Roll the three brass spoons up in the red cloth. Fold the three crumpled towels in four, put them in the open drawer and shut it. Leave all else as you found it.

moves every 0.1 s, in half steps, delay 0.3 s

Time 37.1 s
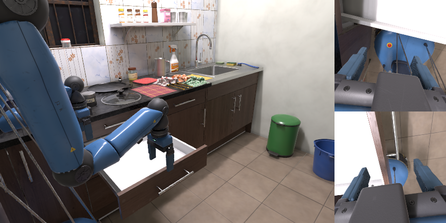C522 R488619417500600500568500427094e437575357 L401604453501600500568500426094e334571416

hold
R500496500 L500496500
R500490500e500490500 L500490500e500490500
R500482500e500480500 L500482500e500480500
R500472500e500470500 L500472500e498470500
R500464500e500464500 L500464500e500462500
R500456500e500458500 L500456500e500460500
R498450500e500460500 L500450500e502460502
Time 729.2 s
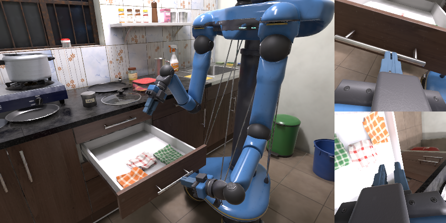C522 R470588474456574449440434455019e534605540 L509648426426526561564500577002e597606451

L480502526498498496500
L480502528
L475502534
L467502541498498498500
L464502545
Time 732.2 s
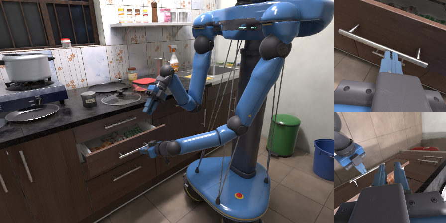C522 R470588474456574449440434455019e534605540 L455649489423537552556500583002e577603462

L484500519
L489500513498500500500
L491500511
L491500511
hold
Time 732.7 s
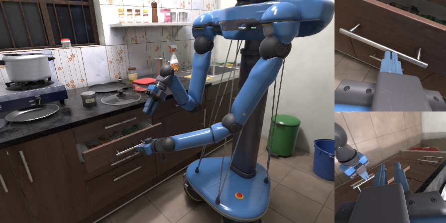C522 R470588474456574449440434455019e534605540 L450649495423539550555500584002e571600464

hold
hold
hold
L496500502500498498500
L495500506
L493500509
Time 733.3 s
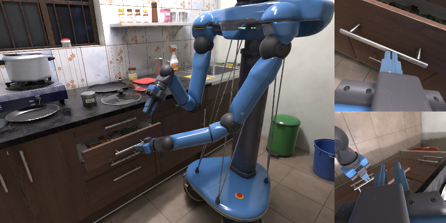C522 R470588474456574449440434455019e534605540 L449649497423539550555500584002e569600465

L491500509
L491500511
L491500511
L491500509500498498500
L491500509
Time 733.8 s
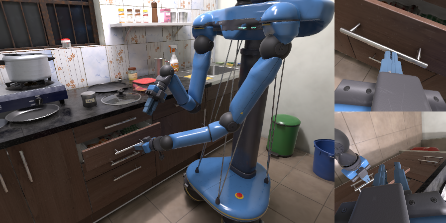C522 R470588474456574449440434455019e534605540 L447649498423539550554500584002e568599466

L491498509
L491498509
L491498509
L491498509498498500500
L491498509
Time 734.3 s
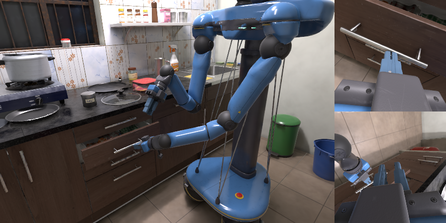C522 R470588474456574449440434455019e534605540 L446649500423540549553499584002e566598467

L491498509
L491498509
L491498509500498500500
L491498509
L491498509
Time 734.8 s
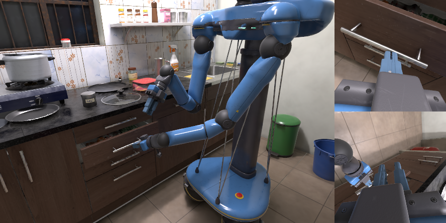C522 R470588474456574449440434455019e534605540 L444649503423541548553500585002e564597468

L491498509500500498500
L491496509
L491496509500498500500
L489496509
L489496509
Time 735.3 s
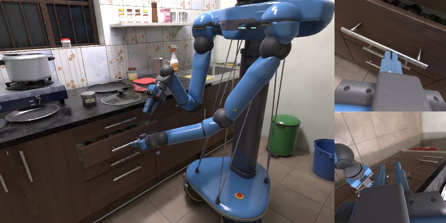C522 R470588474456574449440434455019e534605540 L441649505423542548552500585002e561595469

L491498509500498500500
L493498509
L493498509
L493498507
L493498507
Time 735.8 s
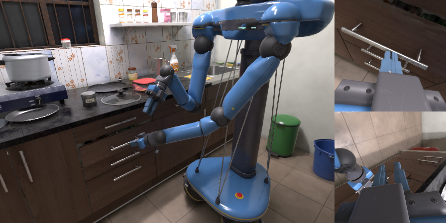C522 R470588474456574449440434455019e534605540 L439649507422542547551500586002e558593470

L493498507
L493498507
L493498507
L493498507500500498500
L495498506
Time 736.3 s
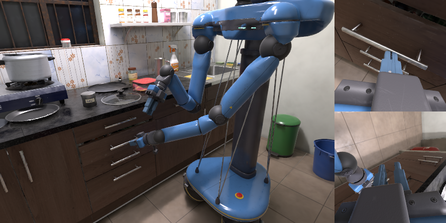C522 R470588474456574449440434455019e534605540 L438649509422542547551500586002e556592471

L495498506500498500500
L493498507
L493498507
L493498507
L493498507
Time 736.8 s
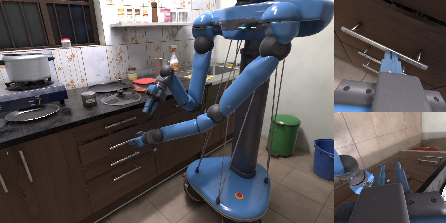C522 R470588474456574449440434455019e534605540 L437649511422543546551499586002e554591472

L495498506
L494498505
L495500506
L495500506498500500500
L495500506
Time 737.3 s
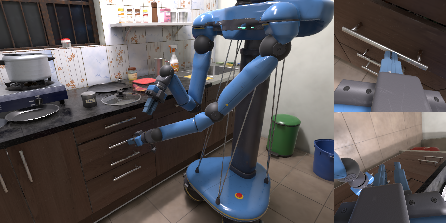C522 R470588474456574449440434455019e534605540 L435649512422543546551499586002e552589473

L496500504
L496500504500498498500
L497500506
L495498506
L495500506
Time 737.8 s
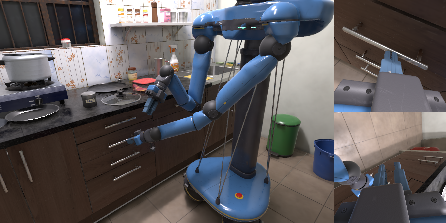C522 R470588474456574449440434455019e534605540 L434649514422543546551500586002e549586474

L500500500
hold
hold
hold
hold
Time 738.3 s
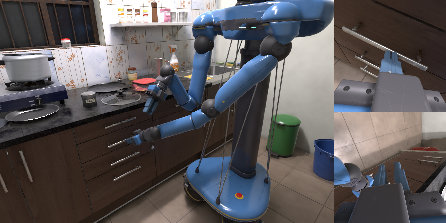C522 R470588474456574449440434455019e534605540 L433649515422544545550500587002e548585475

hold
L520498476500502502500
L542498450
L555500439502504502500
R502498500500500500540 L553496441502504504540
R500500500500500500540 L553500441500504502540
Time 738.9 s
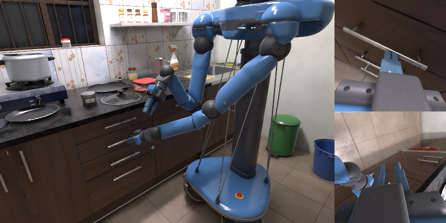C522 R470588474456574449440434455019e534605540 L436649511422543546551500586002e556592472

R500500500500500500540 L555500439500506500540
R500500500500500500540 L555500437500506498540
R500498500500500500540 L555500437498504498540
R500500500500500500540 L555500437498504498540
R500500500500500500535 L555500437500506498528
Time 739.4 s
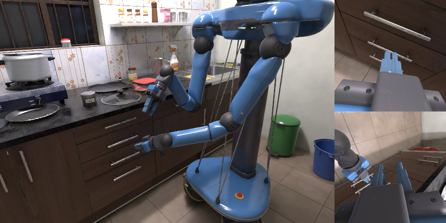C522 R470588474456574449440434455033e534605540 L449648496424542549554500584002e571600465

L553500439500506498500
L553496439498506498537
L548470450492506497500
L541444462488504497500
L537432469486504497500
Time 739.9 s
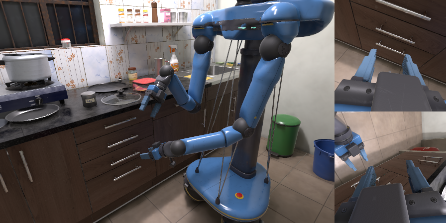C522 R470588474457574449440434455073e534605540 L465648478427545552558500582057e585605460

L537430469484506495500
L535430469484506495500
L535430469486504497500
L537430469486504497500
L537430469486506495500
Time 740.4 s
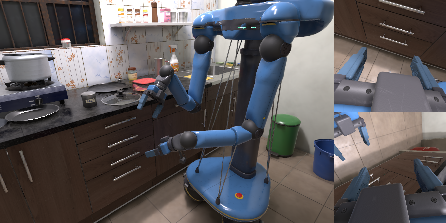C522 R470588474456574449440434455094e534605540 L477634467431553549562508578094e594607460

L537430467486506495500
L535428467484506495500
L535428469484506495500
L537428467486506497500
L537428467486506497500
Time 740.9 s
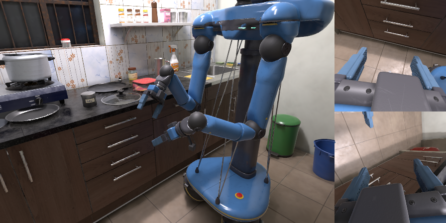C522 R470588474456574449440434455094e534605540 L488615457435562544566516574094e595607459

L533434469486504495500
L521460482492502497500
L506486495
hold
hold
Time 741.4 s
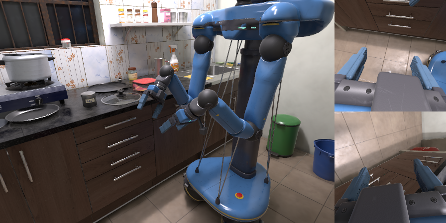C522 R470588474456574449440434455094e534605540 L499594448439570537570525567094e588605454

hold
hold
L498498500
hold
hold
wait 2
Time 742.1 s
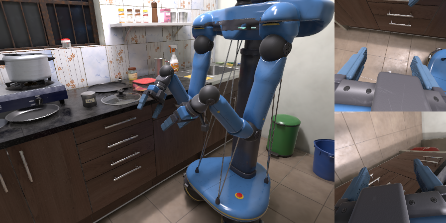C522 R470588474456574449440434455094e534605540 L499594448440571537570525567094e588605454

hold
hold
hold
hold
hold
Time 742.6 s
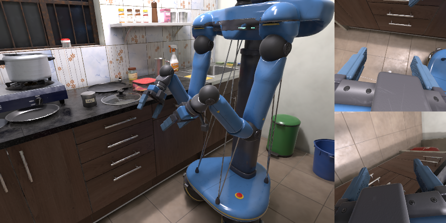C522 R470588474456574449440434455094e534605540 L499594448440571537570525567094e587605454

hold
hold
hold
hold
hold
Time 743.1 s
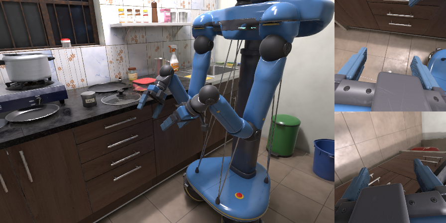C522 R470588474456574449440434455094e534605540 L499594448440571537570525567094e587605454

done
